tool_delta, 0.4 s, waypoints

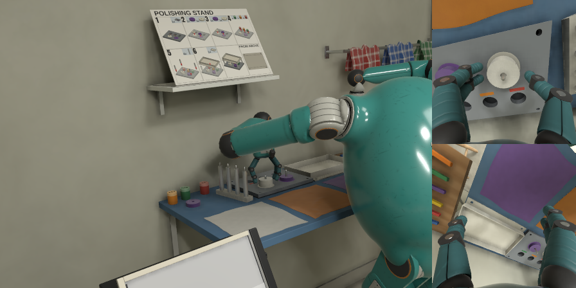R 561 377 1726, 0 100 -1, -39 -1 -92, 126, tips 0 -75 146, 12 74 147, -12 74 147. L 163 509 1636, 1 100 -1, -95 0 -31, 71, tips 0 45 145, 12 -43 147, -12 -44 146. Base. Camera 558, -2 21 98, 100 7 0

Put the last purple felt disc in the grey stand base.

R500500500 L502500474500500500501t500500500i500500500 B500500500
